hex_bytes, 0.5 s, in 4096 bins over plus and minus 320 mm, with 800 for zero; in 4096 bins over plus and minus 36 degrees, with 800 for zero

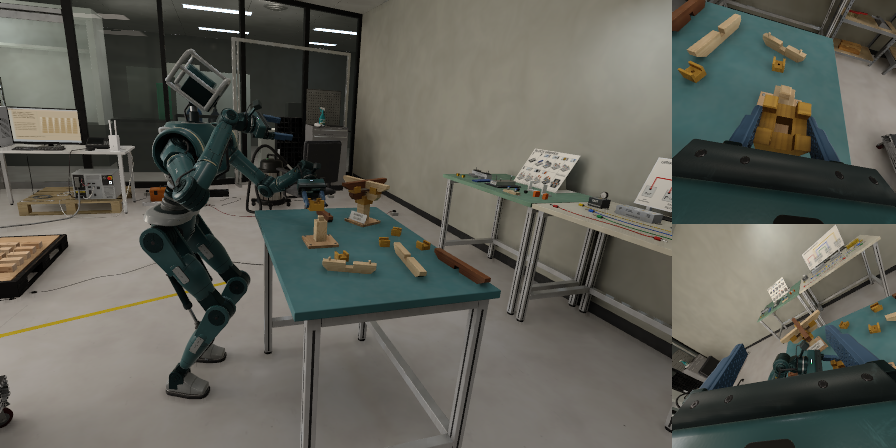R -189 98 1458, 81 12 57, 47 43 -77, 110. L -61 388 1502, 26 56 -79, -95 0 -31, 58. Base. Camera 1325, 2 30 95, 100 -5 0

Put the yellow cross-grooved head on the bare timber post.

8008008008008008000008188027EA7F27B081390C800800800
